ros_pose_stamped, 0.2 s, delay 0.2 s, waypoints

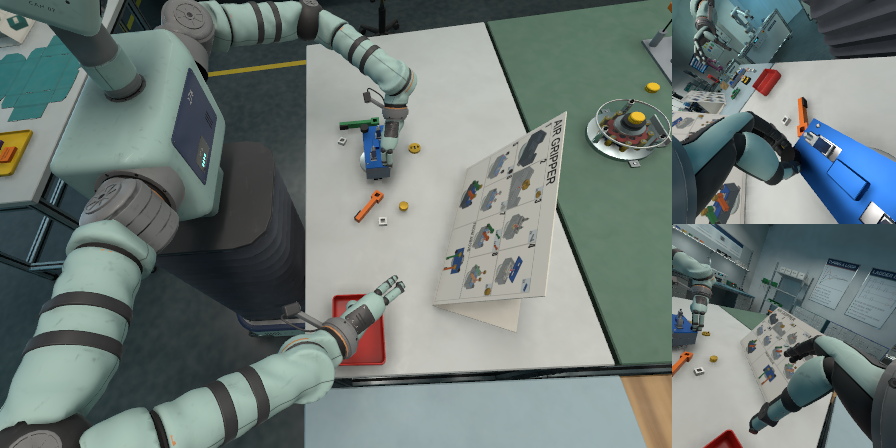R 387 -307 1086, 14 50 -85, 88 32 34, 81, tips 13 -10 103, 18 89 104, 3 90 105. L 459 106 951, 0 0 -100, 20 98 0, 18, tips 12 -24 104, 15 -55 104, 3 -54 104. Base. Camera 386 -480 1714, -9 46 -88, 99 -3 -12
right_pose: {position: {x: 0.3874, y: -0.3066, z: 1.0862}, orientation: {x: -0.520, y: -0.810, z: -0.260, w: 0.079}}
right_gripper: {position: 0.0806}
right_thumb: {thumb_x: 0.0126, thumb_y: -0.0103, thumb_z: 0.1033}
right_index: {index_x: 0.0178, index_y: 0.0890, index_z: 0.1043}
right_middle: {middle_x: 0.0034, middle_y: 0.0896, middle_z: 0.1053}
left_pose: {position: {x: 0.4592, y: 0.1056, z: 0.9513}, orientation: {x: 0.100, y: 0.995, z: 0.001, w: 0.002}}
left_gripper: {position: 0.0176}
left_thumb: {thumb_x: 0.0121, thumb_y: -0.0242, thumb_z: 0.1038}
left_index: {index_x: 0.0155, index_y: -0.0549, index_z: 0.1045}
left_middle: {middle_x: 0.0029, middle_y: -0.0538, middle_z: 0.1041}
base: {forward: 0.0000, left: 0.0000, turn_left: 0.000}

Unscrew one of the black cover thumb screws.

right_pose: {position: {x: 0.3871, y: -0.3068, z: 1.0863}, orientation: {x: -0.520, y: -0.810, z: -0.261, w: 0.079}}
left_pose: {position: {x: 0.4597, y: 0.1053, z: 0.9516}, orientation: {x: 0.103, y: 0.995, z: 0.002, w: 0.002}}
left_gripper: {position: 0.0240}
left_thumb: {thumb_x: 0.0121, thumb_y: -0.0208, thumb_z: 0.1042}
left_index: {index_x: 0.0142, index_y: -0.0576, index_z: 0.1048}
left_middle: {middle_x: 0.0029, middle_y: -0.0578, middle_z: 0.1044}
base: {forward: 0.0004, left: -0.0006, turn_left: 0.000}
